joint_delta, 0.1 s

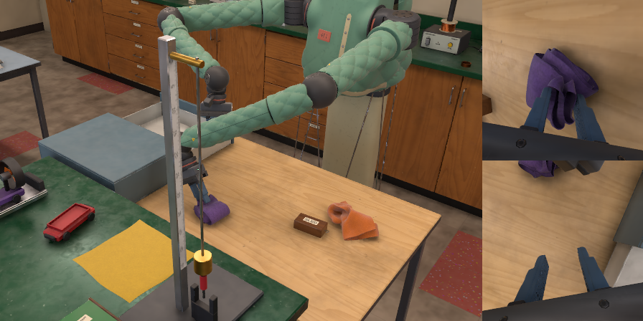R joints 86 45 -97 114 73 -69 37, 745 -115 187, 22 17 -96, 57 -82 -1, 41. L joints 83 2 -114 56 75 -93 53, 931 -6 47, 6 57 -82, -8 -81 -58, 31. Torso joints 756. Base. Camera 1967 1015 1065, -66 -55 -51, -64 76 2

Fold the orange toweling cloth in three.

R501500501501501499500500 L529514517535527501507500 T498 B500500500
